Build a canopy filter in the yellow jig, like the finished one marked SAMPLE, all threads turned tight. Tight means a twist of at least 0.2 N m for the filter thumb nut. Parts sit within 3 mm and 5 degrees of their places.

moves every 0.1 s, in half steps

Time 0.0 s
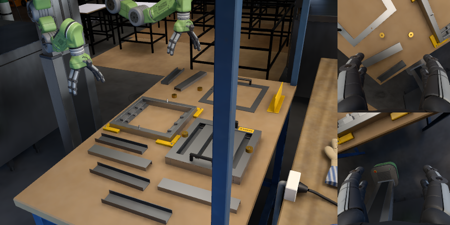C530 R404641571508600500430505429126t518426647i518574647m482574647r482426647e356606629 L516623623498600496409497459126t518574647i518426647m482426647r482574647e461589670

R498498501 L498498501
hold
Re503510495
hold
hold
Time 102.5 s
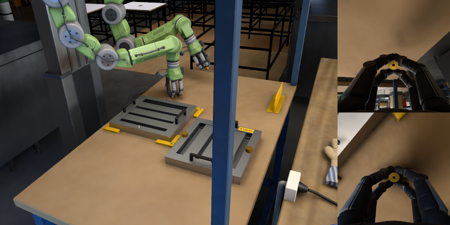C530 R503672598500600500458500591000t519494647i518509647m482508646r482492646e430610573 L544651634547588494520496598000t519504646i518497646m482495646r482502646e442621647

Rt500501500i500499500m500499500r500501500
Rt500507497i500491496m500492496r500508496
Rt500512494i500484492m500485492r500515492
Rt500515492i500480489m500481490r500519490
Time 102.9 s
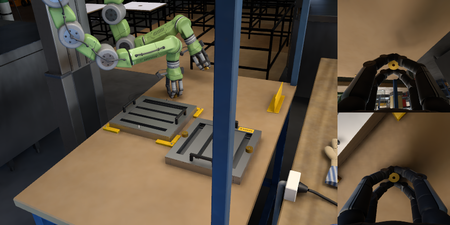C530 R503672598500600500458500591000t519495646i518507646m482506646r482494646e430610573 L544651634547588494520496598000t519504646i518497646m482495646r482502646e442621647

hold
Ri500481490
hold
hold
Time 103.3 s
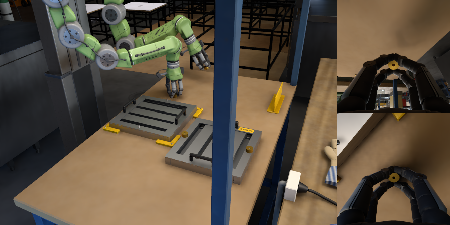C530 R503672598500600500458500591000t519496646i518506646m482505645r482495645e430610573 L544651634547588494520496598000t519504646i518497646m482495646r482502646e442621647

R496486498
R495470497500498500500 L497498497
R492454488502490499500 L492494491498498501500
R485448474500482500500 L484492482498494504500
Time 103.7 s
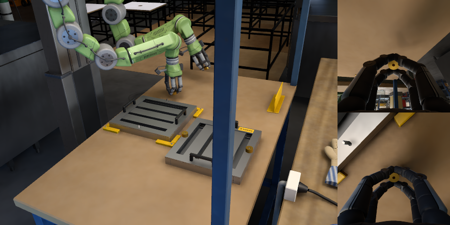C530 R502666597500600500454500589000t519496646i518506646m482505645r482495645e429610572 L544651633547588494519497598000t519504646i518497646m482495646r482502646e442621647

R473452454500470500500 L472494468497488508500
R464464438500458500500 L462496454494484511500
R455474422500446500500 L451498439492480515500
R450480410498438501500e445492468 L445500429490476519500e503500497
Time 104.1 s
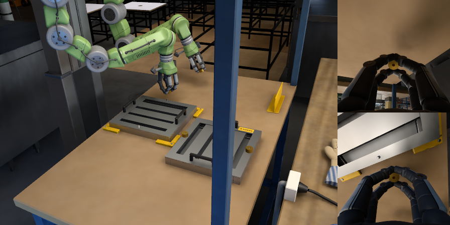C530 R496659586501600501433500574000t519496646i518506646m482505645r482495645e421610567 L537650625541591495509501600000t519504646i518497646m482495646r482502646e442621647

R445484402498434501500 L440502420490472522500e513502491
R444488400498430501500 L436504415490470522500
R443490399498428501500 L435504414493468522500
R444488397498428501500 L433504415494468524500
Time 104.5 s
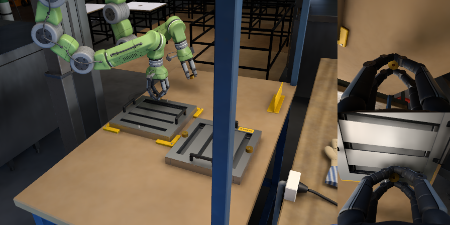C530 R483656563500600501404500528000t519496646i518506646m482505645r482495645e409608561 L522652606526597497484507598000t519504646i518497646m482495646r482502646e445621645

R444488397499430498500 L433502415494468524500
R443488399499430498500 L434504417496468522500
R444490403498430501500 L437504420497470521500
R448490407498434501500 L442504426497472518500
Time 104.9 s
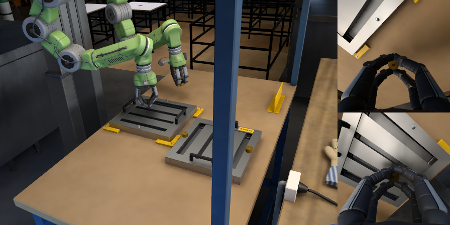C530 R474654545501600501401501485000t519496646i518506646m482505645r482495645e399605559 L510653591513599499464505593000t519504646i518497646m482495646r482502646e449619639

R454492415497440500500 L450504435497474518500
R458494425497448500500 L458506446498478515500
R463498437498456501500 L467506460499484511500
R469500447498462501500 L475508471499488508500
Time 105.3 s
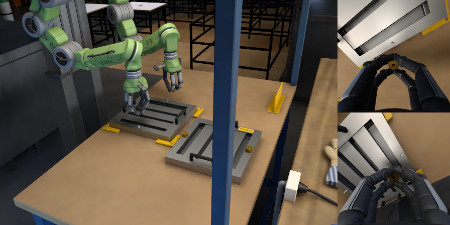C530 R465653529501600501414501449000t519496646i518506646m482505645r482495645e395602560 L501654579503600500449501586000t519504646i518497646m482495646r482502646e452618633

R477506462497470500500 L484508482500492506500
R483512472497478500500 L491506489
R490514482498488501500 L493506495498498501500
R495512491500494500500 L497504500
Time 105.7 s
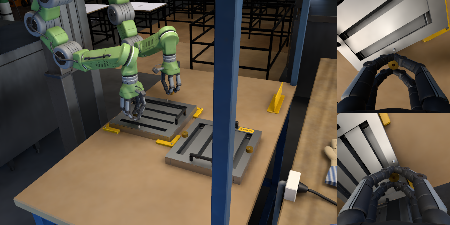C530 R462655522500600501423500436000t519496646i518506646m482505645r482495645e395601560 L499656576500600500445500584000t519504646i518497646m482495646r482502646e453618632

R496510498 L498502501
R497508500
hold
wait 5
L500500503
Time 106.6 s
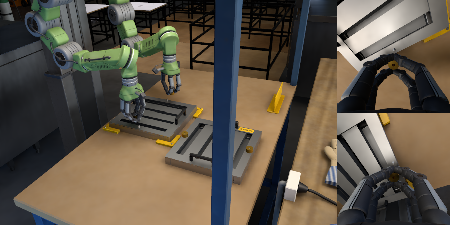C530 R461657521500600501424501435000t519496646i518506646m482505645r482495645e395602560 L499656576500600500445500584000t519504646i518497646m482495646r482502646e453619632

hold
hold
hold
R506498495498498501500 L488500495
R515496487 L478502490
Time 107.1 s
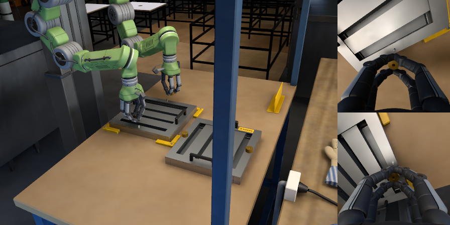C530 R462657521500600500424500435000t519496646i518506646m482505645r482495645e395602559 L498656575500600500445500584000t519504646i518497646m482495646r482502646e452619632

R517500483 L474506488
R515504484 L477508489
R509508489 L485510492501500502500
R505510493499500498500 L492510497
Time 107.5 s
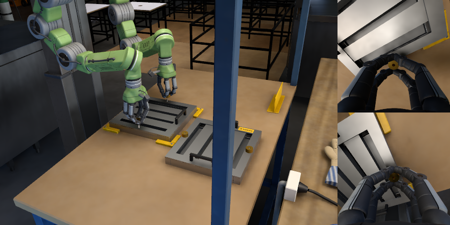C530 R465658517500600500425500434000t519496646i518506646m482505645r482495645e399602557 L494658573500600500445500584000t519504646i518497646m482495646r482502646e451619632

R502510499 L494510500
R500510503 L496510501
R498508504 L500510503
R497508503 L500508503
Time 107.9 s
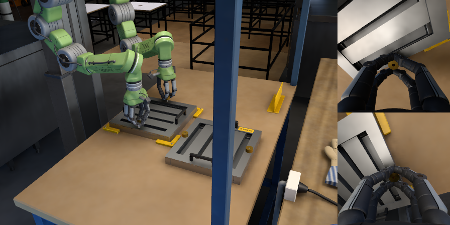C530 R465660517500600500425500434000t519496646i518506646m482505645r482495645e399603557 L494661572500600500445499584000t519504646i518497646m482495646r482502646e451620632

R498508501 L500508503
R498508501 L498510501
R498506501 Lt500492496i500513493m500512494r500487494
hold
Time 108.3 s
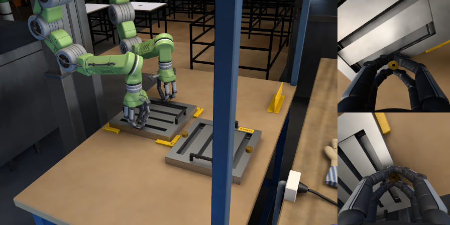C530 R465662517500600500425500434000t519496646i518506646m482505645r482495645e399604557 L494663572499600501445499584000t519504646i518497646m482495646r482502646e451620633

hold
hold
hold
hold
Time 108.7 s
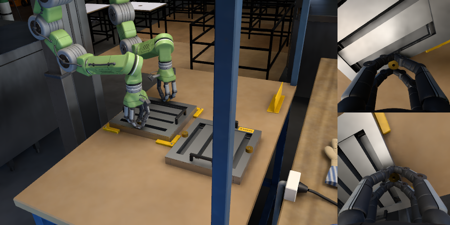C530 R465662517500600500425500434000t519496646i518506646m482505645r482495645e399604557 L494662572500600500445499584000t519505646i518497646m482495646r482503646e451620633

R500498503
hold
R500498503
hold
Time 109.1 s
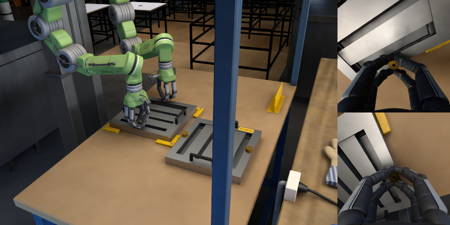C530 R465662517500600500425500434000t519496646i518506646m482505645r482495645e399604557 L494662572500600500445499584000t519505646i518497646m482495646r482503646e451620633

hold
R500502503t500512494i500483491m500484492r500516492 L500502503i500512494m500511495r500488494
R498506501t500511495i500484492m500485493r500515493 L500506503t500493497i500511495m500510496r500489495
Rt500503498i500492496m500493496r500507496 L500506503t500499498i500503497m500503497r500497497
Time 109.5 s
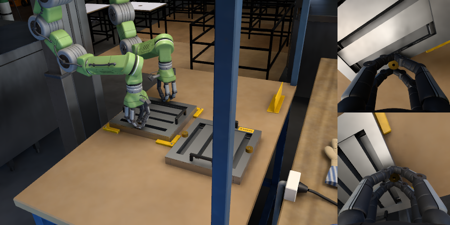C530 R466663517500600500425500434000t519498645i518504645m482505645r482495645e399604557 L494663572499600500445499584000t519505646i518497646m482495646r482503646e451620633

Rt499489501i500508501m500507500r500493500 Lt499511500i500489500m500491500r500511500
R498500504t499482501i500518502m500517501r500483501 Lt499518501i500479501m500482501r500520501
Rt500479501i500522502m500517501r500483501 Lt500519502i500477502m500481502r500522502
Rm500513501r500487501 Lt500510501i500481501r500514501
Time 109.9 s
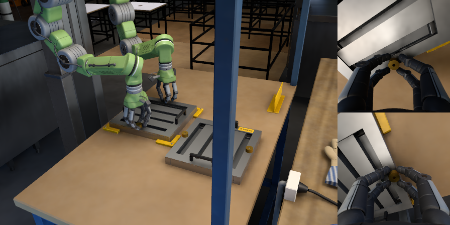C530 R465663517500600500425500434021t518481647i518518646m482518646r482482646e399604557 L494664573500600500445499584023t518521647i518482646m482481647r482518647e450620633

Rt500495500i500507500 Li500493500
Ri500501500 Li500499500
R497498503501494502500t500499500i500499500m500500501 L498498501500494497500i500502500m500500499r500500499
R490496506504458505500t500501500m500500501 L505494509503462495500i500502500m500501500r500499500
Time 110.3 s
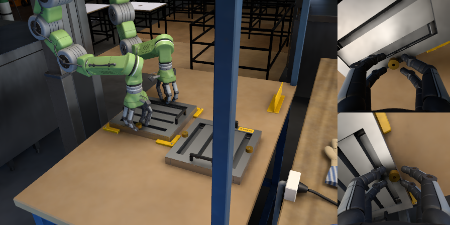C530 R465663517500600500425500434033t518476646i518524646m482523646r482476646e399604557 L494664573500600500445499583034t518524647i518475647m482476647r482524647e450620633

R481492509507420508500t500503500i500498500m500498500r500502500 L510490518506426492500t500496500i500502500m500503500r500497500
R477494504507400508500t500505500i500496500m500494499r500504500 L506492522508404493500t500494499i500505500m500504500r500495500
R480498499504402507500t500505500i500496500m500494499r500504500 L499498520506408495500t500494500m500505500r500495500
R490500498501436504500t500505500i500496500m500495500r500504500 L496500511503440497500t500494500i500505500m500505500r500495500
